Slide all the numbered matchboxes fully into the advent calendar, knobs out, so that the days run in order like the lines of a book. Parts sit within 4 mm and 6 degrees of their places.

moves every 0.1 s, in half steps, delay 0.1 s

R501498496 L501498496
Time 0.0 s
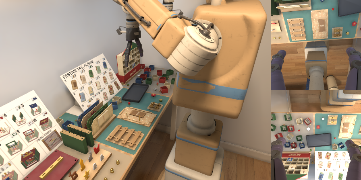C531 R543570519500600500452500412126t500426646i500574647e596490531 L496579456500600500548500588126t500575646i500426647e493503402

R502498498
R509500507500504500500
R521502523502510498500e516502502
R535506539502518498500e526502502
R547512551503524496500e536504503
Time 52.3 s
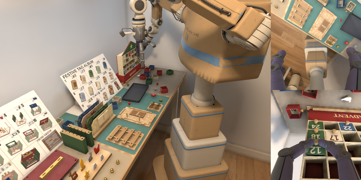C531 R505630632455587521457499410008t500488646i500513647e538518594 L503579455500600500486500599126t500575646i500426647e532503410

Rt500497500i500503500
R507496497t500495500i500505500
R528498486t500493500i500506500e498502500
R552504473t500498500i500502500e505504505
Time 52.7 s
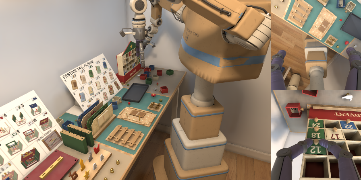C531 R506630631455587521457499410018t500483646i500517647e538518593 L503579455500600500486500599126t500575646i500426647e532503410

R567522467498504500500e514516514
R569544468494510499500e523534524
R566564475492514497500e541548534
R558576480492518497500e555556538
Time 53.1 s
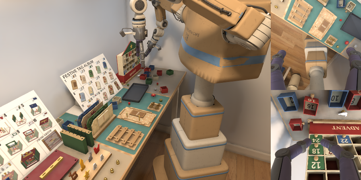C531 R520638626457588521452497412018t500483646i500517647e542523598 L503579455500600500486500599126t500575646i500426647e532503410

R555580482492518497500
R551578483492518497500
R543564484494514497500
R536550487496512497500
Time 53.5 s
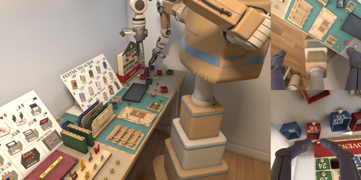C531 R530655623461590521442494419018t500483646i500517647e554536604 L503579455500600500486500599126t500575646i500426647e532503410

R521526493
hold
R502496498
hold
hold
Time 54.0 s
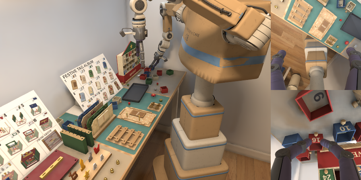C531 R532659622463590521439494421018t500483646i500517647e557539605 L503579455500600500486500599126t500575646i500426647e532503410

hold
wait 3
R491520505498500500500
R480544509
R480546509
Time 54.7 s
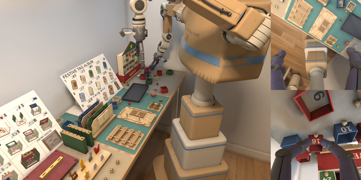C531 R530664623463590520440493421018t500483646i500517647e561544606 L503579455500600500486500599126t500575646i500426647e532503410

R487534506
R493518503
R496508499t500505500i500494500
R498502500
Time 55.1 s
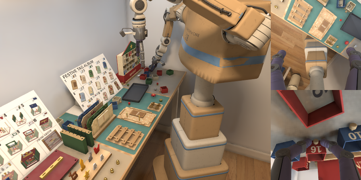C531 R527669624463591520440493421016t500484646i500516647e565550606 L503579455500600500486500599126t500575646i500426647e532503410

Rt500505500i500494500
R502498498t500505500i500493499
Rt500502499i500495498
Rt500505497i500490495
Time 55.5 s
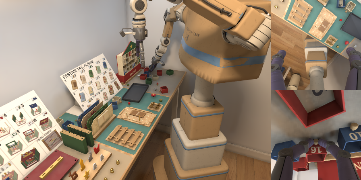C531 R527670624463590521439493421008t500488647i500512648e565551606 L503579455500600500486500599126t500575646i500426647e532503410

R502494498t500506497i500489495
R502470498t500508497
R501440496t500507498i500492497
R494420483500498502500t500504498i500495498
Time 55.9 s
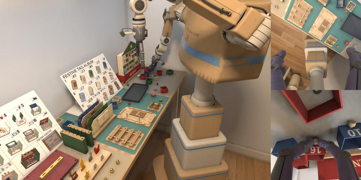C531 R527664624463590521439493421007t500488646i500511647e561544606 L503579456500600500486500599126t500575646i500426647e532503410

R487414466501492504500t500505498i500494497
R476424446501488504500i500492497
R470438431503484507500t500506498i500491497
R465446422503482507500i500490496
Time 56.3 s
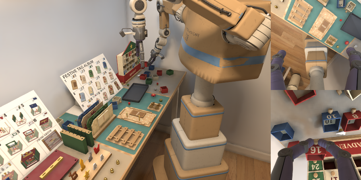C531 R521648612458589519447493415007t500488646i500511647e549530602 L503579455500600500486500599126t500575646i500426647e532503410

R460450425503480507500t500507497e468466481
R450456444503484507500e470470481
R438464465501488506500e472476482
R443478492t500505498i500493497e482484487
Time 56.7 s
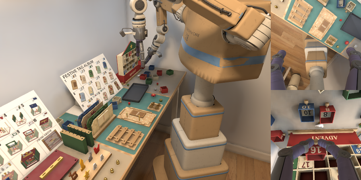C531 R511640603453587516456493411006t500488646i500511647e543523598 L503579455500600500486500599126t500575646i500426647e532503410

R456490508t500503499i500495498
R478496509
R495496503
hold
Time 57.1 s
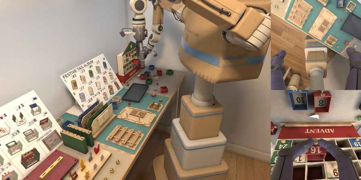C531 R505640604453587515456492410007t500488646i500512647e542522597 L503579456500600500486500599126t500575646i500426647e532503410

hold
R498494498504498499500
R494492499507498497500
R489494504
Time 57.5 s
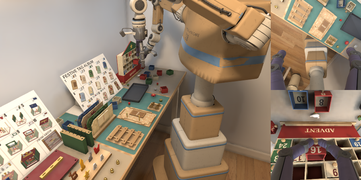C531 R504639604453587517457495410007t500488646i500512647e541521596 L503579455500600500486500599126t500575646i500426647e532503410

R487496506
R491496505502502500500
hold
R502496498
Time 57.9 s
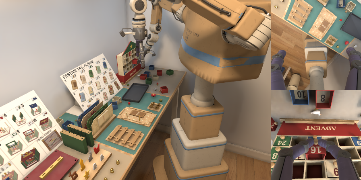C531 R502639605454587518456496410007t500488646i500512647e540521596 L503579455500600500486500599126t500575646i500426647e532503410

hold
R498496500
R485496508
R469496516
R465496519
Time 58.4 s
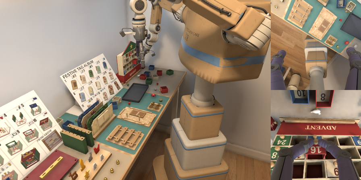C531 R500639607454587518456496410007t500488646i500512647e540522596 L503579455500600500486500599126t500575646i500426647e532503410

R467496515t500503499i500496499
R478496511t500501500i500499500
R491496505t500499500i500501500
R498494500t500497500i500503500
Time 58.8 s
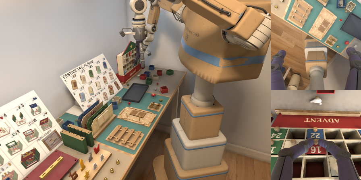C531 R493639610454587518456496410009t500487646i500513647e539523596 L503579455500600500486500599126t500575646i500426647e532503410

R505496497t500495500i500505500
R528496486t500493500i500507500e500498500
R554500476t500498500i500502500e506498503
R575512473498498500500e515508510
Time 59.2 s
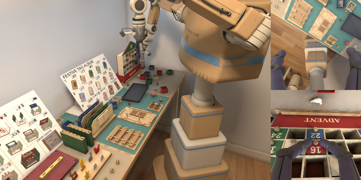C531 R497639608454587518456496410020t500482646i500518647e539522596 L503579455500600500486500599126t500575646i500426647e532503410

R584528476496498497500
R587540485497500495500
R586550492495500495500
R585554496495500495500
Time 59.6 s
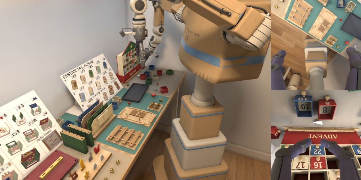C531 R513646604456588516457495410017t500483646i500517647e546529601 L503579455500600500486500599126t500575646i500426647e532503410

R583552496495500495500e563554527
R572544494e554548520
R556534492496500497500e539538512
R533518497
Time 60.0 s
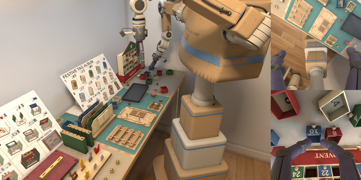C531 R529657604459590513457493410017t500483646i500517647e556539605 L503579455500600500486500599126t500575646i500426647e532503410

R510502498
hold
hold
R490522501
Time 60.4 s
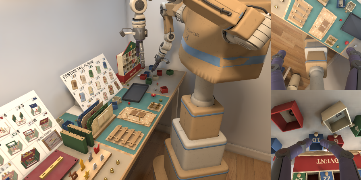C531 R531659603459590513457493410017t500483646i500517647e557540605 L503579455500600500486500599126t500575646i500426647e532503410

R479546503
R479548505
R485534504
R492518501
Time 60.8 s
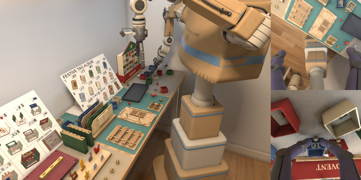C531 R527667604459590512457493410017t500483646i500517647e565549606 L503579456500600500486500599126t500575646i500426647e532503410

R496508499t500505500i500494500
R500502498
R500500498t500505500i500494500
Rt500505500i500493499
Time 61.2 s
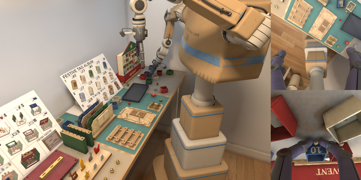C531 R526670605459590513457493410010t500487646i500513647e566551606 L503579455500600500486500599126t500575646i500426647e532503410

Rt500503499i500495498
Rt500505497i500490495
R500496498t500506497i500489495
R500470498t500507497
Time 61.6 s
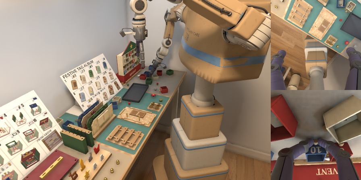C531 R526670605459590513456493410007t500487646i500511647e566551606 L503579455500600500486500599126t500575646i500426647e532503410

R502440498i500492497
R499416494t500505499i500495498
R492402489502500502500i500493498
R485400482503500507500t500506498i500492497
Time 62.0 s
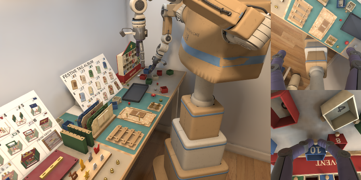C531 R525657604459590513457493410007t500488646i500511647e553535604 L503579455500600500486500599126t500575646i500426647e532503410

R477400476503500508500i500491496
R471406476503500508500t500507497i500489496
R464410481503500508500
R446428496503500508500i500489496e461438460
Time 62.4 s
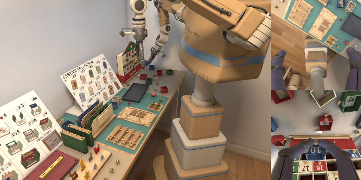C531 R520638600455588515457493410007t500488646i500511647e543519597 L503579455500600500486500599126t500575646i500426647e532503410

R433454514
R438478521t500506498i500491496
R455490520t500504498i500494497
R478494511i500494498
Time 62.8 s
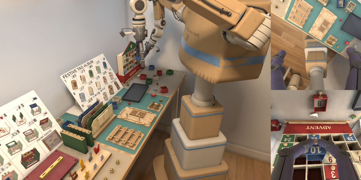C531 R507630603453587516457493410007t500488646i500511647e537512591 L503579455500600500486500599126t500575646i500426647e532503410

hold
Rt500504499
R502496498
hold
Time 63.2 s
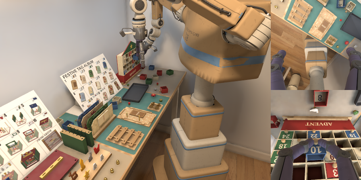C531 R505630604453587516457493410007t500488646i500511647e537512591 L503579455500600500486500599126t500575646i500426647e532503410

R498496502
R495494503498498502500
R489494504
R487494506
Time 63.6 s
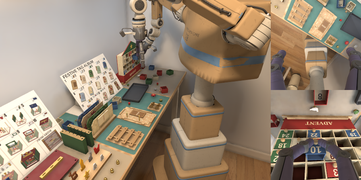C531 R504629605452587514458492410007t500488646i500511647e537512591 L503579455500600500486500599126t500575646i500426647e532503410

R491496505
hold
hold
hold
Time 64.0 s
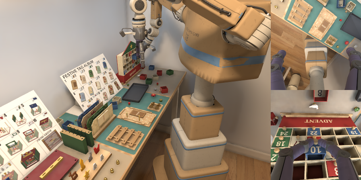C531 R502629606452587514458491410007t500488646i500511647e537512591 L503579455500600500486500599126t500575646i500426647e532503410

R485496508
R467496515e483506491
R461496518
R465496515t500503499i500495498
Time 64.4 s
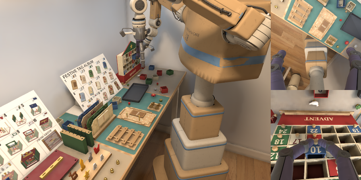C531 R497629608452586514458491410007t500488646i500511647e535513590 L503579455500600500486500599126t500575646i500426647e532503410

R478496509t500501499i500498499
R491496505t500499500i500501500
Rt500497500i500503500
R507496497t500495500i500505500
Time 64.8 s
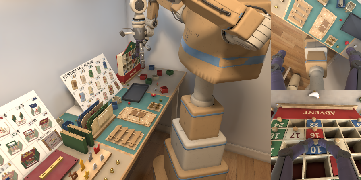C531 R493629610452587514458491410010t500487646i500513648e534513589 L503579455500600500486500599126t500575646i500426647e532503410

R531498484t500491500i500508499
R555500472500498500500t500495500i500505500
R570508466500490498500t500486500i500514500e512508512
R576520467503480494500t500482500i500519500
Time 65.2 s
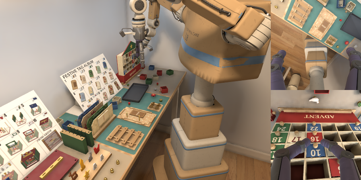C531 R500630607452587514459492409023t500479646i500519647e536513591 L503579455500600500486500599126t500575646i500426647e532503410

R575530471503472492500
R571538472503468490500
R567540473503466490500
R567540473503466490500
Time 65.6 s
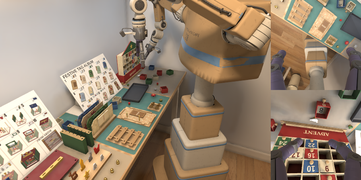C531 R516639600456590505481496402059t500462646i500537647e541520596 L503579455500600500486500599126t500575646i500426647e532503410

R566538475503466490500
R567540473503464490500e535536525
R565538473503466490500e533538521
R562538475503468492500
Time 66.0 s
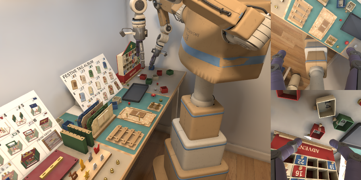C531 R528646595461592498502499400059t500462646i500537647e547528601 L503579455500600500486500599126t500575646i500426647e532503410

R556532478501472492500
R543522482501478494500
R524510489501488496500
hold
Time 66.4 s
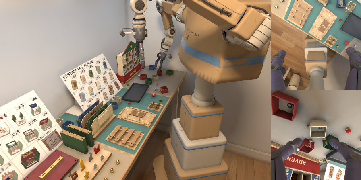C531 R539653591466594493520500402059t500462646i500537647e551533603 L503579455500600500486500599126t500575646i500426647e532503410

R502498498
hold
R500502498
R493528495502500500500
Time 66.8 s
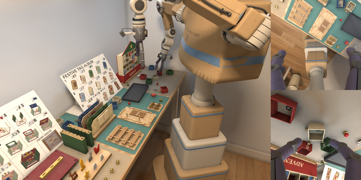C531 R539654591467594492521500402059t500462646i500537647e551534603 L503579455500600500486500599126t500575646i500426647e532503410

R483552491
R483552493
R486540496t500505500i500495500
R493522495
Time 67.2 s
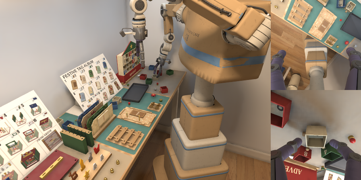C531 R535664590466594493521500402058t500462646i500537647e560543605 L503579456500600500486500599126t500575646i500426647e533503410

R497510495t500505500i500495500
Rt500506500i500494500
Rt500506500i500494500
Rt500506500i500494500
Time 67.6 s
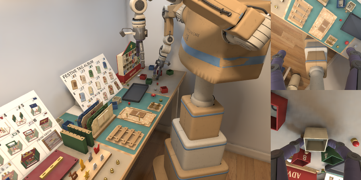C531 R534666590467594493521500402044t500470646i500530647e561545606 L503579455500600500486500599126t500575646i500426647e532503410

Rt500501499i500498499
Rt500504499i500493498
R502494498500502500500t500507498i500488497
R506478499500510500500t500508498i500489497
R510464499500524500500
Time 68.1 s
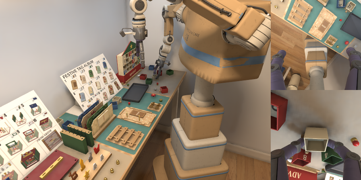C531 R535664590466594495516500401041t500471646i500529646e560543605 L503579455500600500486500599126t500575646i500426647e532503410

R508470497500550500500
R503484496500572500500i500490498
R501492494500584500500
R499492494502586500500
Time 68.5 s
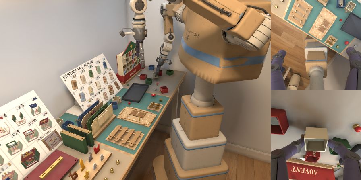C531 R536661590468594509473500404041t500471646i500529646e558542605 L503579455500600500486500599126t500575646i500426647e533503410

R497494493502588500500
R497496493500586500500
R497498495500586500500
R496498497500584500500
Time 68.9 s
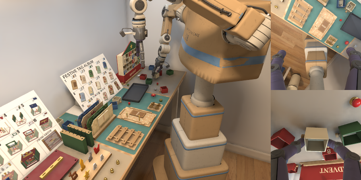C531 R535661589479594526422500438041t500471646i500529647e562548605 L503579455500600500486500599126t500575646i500426647e533503410

R496500499500576500500
R498506500500562498500
R500520500503536496500
R502530498t500505499i500492498
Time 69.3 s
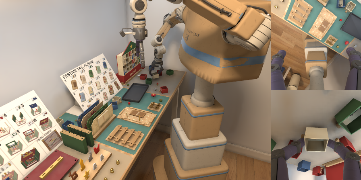C531 R534663589492594533403500476041t500471646i500529647e565562603 L503579455500600500486500599126t500575646i500426647e533503410

R504522499t500502500i500497500
R505508497500500500500t500499500i500501500
Rt500497500i500503500
Rt500495500i500505500
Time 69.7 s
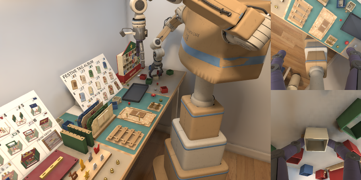C531 R534666589493594533403501477046t500469646i500531647e566566602 L503579455500600500486500599126t500575646i500426647e533503410

Rt500491500i500508500
Rt500494500i500506500
hold
hold
